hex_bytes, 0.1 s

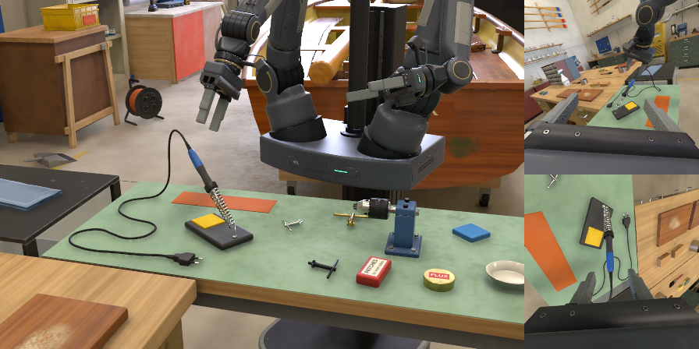R -126 367 1320, -33 85 -41, -35 -52 -78, 53. L 210 308 1320, -95 7 -30, -25 38 89, 110. Camera 596, -1 35 94, 100 2 0

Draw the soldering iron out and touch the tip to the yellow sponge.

8027FF85F800800800841800800800800800800000
